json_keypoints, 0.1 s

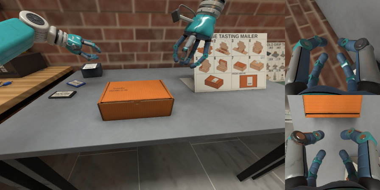R 509 -147 960, -3 26 -97, 77 -61 -18, 43, tips 0 -29 123, 28 0 123, 0 28 123, -28 0 123. L 700 241 957, 59 -65 -49, -70 -11 -70, 30, tips 0 22 123, 22 0 123, 0 -21 123, -21 0 123. Base. Head 0 33. Camera 166 0 1044, 84 0 -54, 0 -100 0
{"right": {"points": [512.1, -177.9, 1076.4, 484.5, -127.9, 966.2, 533.6, -166.4, 954.7], "thumb": [0.0, -28.6, 122.8], "index": [28.2, 0.0, 122.8], "middle": [0.0, 28.3, 122.9], "ring": [-28.5, 0.0, 122.9]}, "left": {"points": [629.5, 318.8, 1015.1, 682.6, 238.6, 939.2, 717.6, 243.9, 974.3], "thumb": [0.0, 21.8, 123.2], "index": [21.6, 0.0, 123.3], "middle": [0.0, -21.5, 122.8], "ring": [-21.4, 0.0, 123.0]}, "base": [0.0, 0.0, 0.000], "head": [0.001, 0.574]}

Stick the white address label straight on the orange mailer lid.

{"right": {"points": [511.6, -178.2, 1075.3, 483.8, -128.3, 965.0, 533.5, -166.9, 953.5], "thumb": [0.0, -28.8, 122.9], "index": [28.3, 0.0, 122.7], "middle": [0.0, 28.6, 123.0], "ring": [-28.8, 0.0, 123.0]}, "left": {"points": [624.0, 333.0, 1019.5, 690.3, 264.6, 942.4, 726.0, 285.3, 971.0], "thumb": [0.0, 21.3, 123.4], "index": [22.0, 0.0, 123.4], "middle": [0.0, -21.8, 123.0], "ring": [-21.3, 0.0, 123.1]}, "base": [0.1, 0.0, 0.000], "head": [-0.001, 0.574]}
